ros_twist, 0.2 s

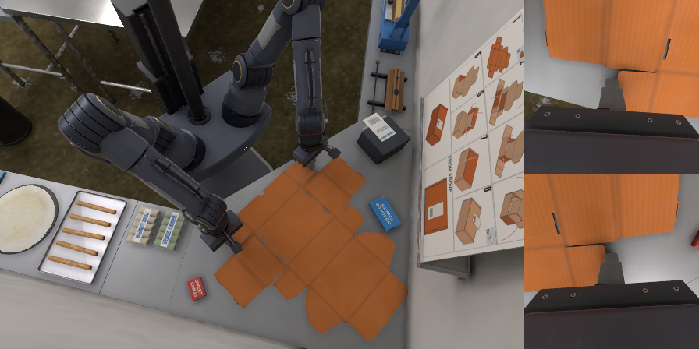R 430 -217 22, 17 0 -99, 5 -100 1, 0. L 412 153 22, 17 2 -98, 5 -100 -1, 0. Base. Camera 649 -256 948, -32 26 -91, 66 75 -2

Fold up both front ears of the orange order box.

right_twist: {linear: {x: 0.000, y: 0.019, z: 0.064}, angular: {x: 0.00, y: 0.00, z: 0.00}}
right_gripper: {position: 0.000}
left_twist: {linear: {x: -0.001, y: -0.016, z: 0.062}, angular: {x: 0.00, y: 0.00, z: 0.00}}
left_gripper: {position: 0.000}
cmd_vel: {linear: {x: 0.000, y: 0.000}, angular: {z: 0.00}}
